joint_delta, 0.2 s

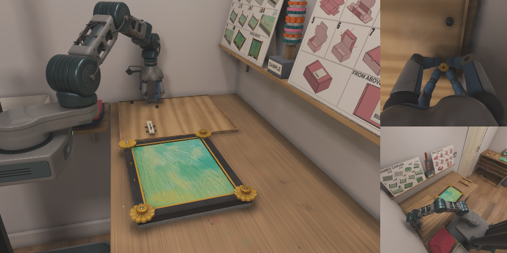R joints -20 -37 51 71 0 58 12, 481 468 26, 0 0 -100, 70 71 0, 24, tips 0 -21 157, 21 0 158, 0 21 158, -21 0 158. Torso joints 561. Base. Camera 342 -844 520, 21 87 -44, 97 -23 1

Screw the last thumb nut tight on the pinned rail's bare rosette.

R499501502499498499501482t500515492i476500487m500476487r522500487 B500500500
